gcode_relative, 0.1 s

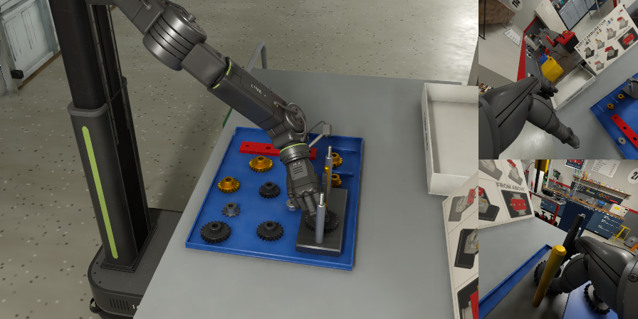R 596 -441 56, 41 -10 -90, 11 -98 16, 32, tips 12 18 104, 20 62 105, 5 62 106, -8 34 51, -18 33 47. L 500 -102 486, 0 0 -100, -100 0 0, 81, tips 13 10 103, 18 -89 104, 3 -90 105, -11 -90 102, -24 -88 86. Base. Camera 644 -1302 797, -20 79 -58, 98 22 -4

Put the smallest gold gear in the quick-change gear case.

T1 G91 G1 X-7.2 Y-1.4 Z8.5 A0.0 B0.0 C0.0 S31.7
